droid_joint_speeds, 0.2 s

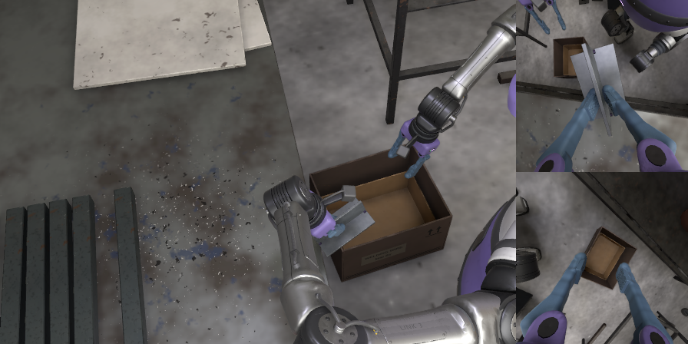R joints 90 40 -112 118 -113 57 14, 434 -125 640, 22 21 -95, 93 -34 14, 50. L joints -46 130 44 110 141 -64 -77, 410 206 833, -18 -43 -89, -92 39 0, 4. Torso joints 21. Camera 18 786 2093, 40 -39 -83, -79 -61 -9

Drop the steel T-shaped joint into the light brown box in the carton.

[0.29, 0.04, 0.35, 0.17, 0.61, 0.12, -0.31, 0.50, 0.07, -0.02, -0.04, 0.23, 0.06, 0.43, 0.54, 1.00, 0.000]
